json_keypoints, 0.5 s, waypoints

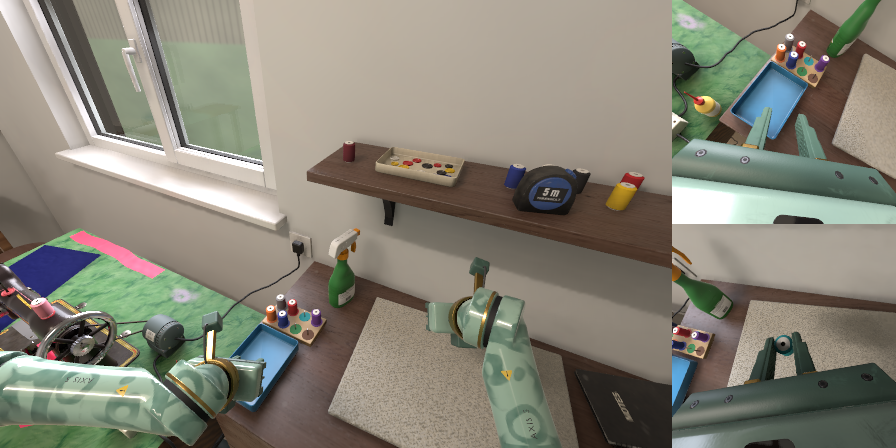R 567 -55 988, 63 17 -75, 26 -97 -1, 23. L 378 282 947, 66 14 -74, 21 -98 -1, 34. Base. Head 18 34. Camera 125 27 1476, 79 26 -56, 31 -95 0
{"right": {"points": [491.0, -76.1, 1078.2, 561.4, -34.5, 987.8, 572.5, -76.0, 987.6]}, "left": {"points": [298.9, 265.0, 1035.4, 383.3, 255.8, 946.3, 372.1, 308.9, 946.7]}, "base": [0.0, 0.0, 0.000], "head": [0.314, 0.594]}

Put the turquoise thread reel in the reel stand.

{"right": {"points": [490.8, -75.7, 1078.3, 562.0, -37.1, 987.9, 571.5, -72.8, 987.7]}, "left": {"points": [298.7, 265.2, 1035.3, 383.1, 256.0, 946.3, 371.9, 309.1, 946.6]}, "base": [3.7, 32.8, 0.273], "head": [0.314, 0.596]}
